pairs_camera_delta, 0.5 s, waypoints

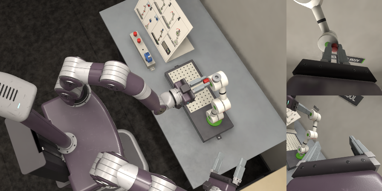R 329 236 1144, 41 -89 22, 53 4 -85, 94. L 257 -57 1273, 90 -43 11, -44 -83 34, 20. Base. Camera 1619, -5 -34 -94

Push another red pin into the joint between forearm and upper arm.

R: position x=+2 y=+0 z=+1 rotation rx=+0.0 ry=-0.1 rz=+0.0 | L: position x=-5 y=+2 z=+0 rotation rx=-0.1 ry=+0.1 rz=+0.2 grip=+22 | base forward=+0 left=+0 turn_left=+0.0
